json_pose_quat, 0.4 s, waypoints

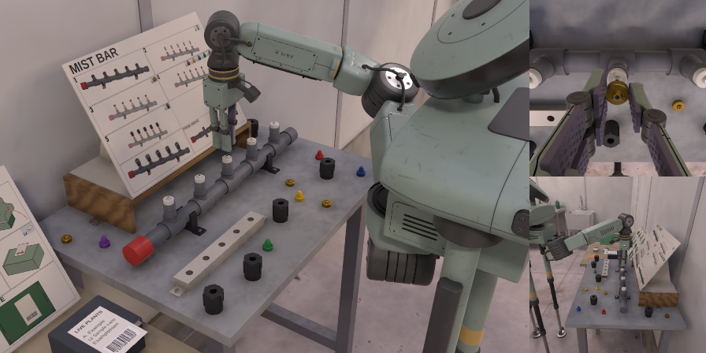R 697 -140 149, 0 0 -100, 0 -100 0, 20. Base. Camera -32 819 798, 46 -71 -53, -84 -55 0
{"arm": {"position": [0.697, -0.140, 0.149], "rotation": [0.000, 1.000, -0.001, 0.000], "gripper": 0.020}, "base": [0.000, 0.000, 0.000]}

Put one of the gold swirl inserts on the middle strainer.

{"arm": {"position": [0.697, -0.140, 0.123], "rotation": [0.000, 1.000, -0.006, 0.000], "gripper": 0.011}}
